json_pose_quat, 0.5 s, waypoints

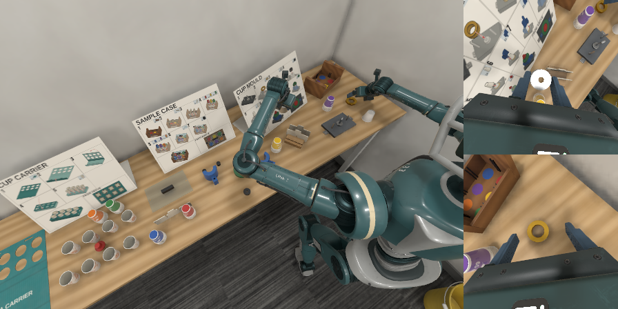R 707 -177 67, 58 -7 -82, -10 -100 1, 94. L 555 285 219, 37 -29 -88, -62 -79 0, 40. Base. Camera -109 512 936, 52 3 -85, -8 -99 -8
{"right": {"position": [0.707, -0.177, 0.067], "rotation": [0.020, 0.952, -0.044, 0.303], "gripper": 0.094}, "left": {"position": [0.555, 0.285, 0.219], "rotation": [0.080, 0.916, -0.318, 0.232], "gripper": 0.040}, "base": [0.000, 0.000, 0.000]}

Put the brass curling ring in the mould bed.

{"right": {"position": [0.711, -0.177, 0.049], "rotation": [0.021, 0.951, -0.048, 0.304], "gripper": 0.078}, "left": {"position": [0.555, 0.285, 0.220], "gripper": 0.001}}
